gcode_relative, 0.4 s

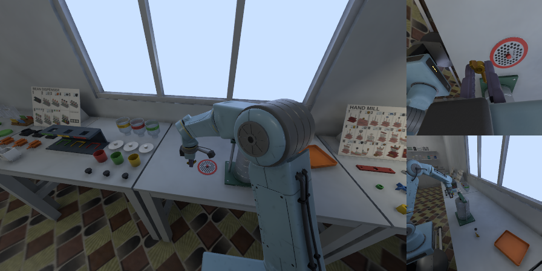R 442 301 122, -1 0 -100, 100 5 -1, 16. Camera 26 196 600, 79 10 -60, 12 -99 0

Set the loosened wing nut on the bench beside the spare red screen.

G91 G1 X-4.8 Y16.5 Z-79.5 A0.2 B0.2 C-3.5 S0.3
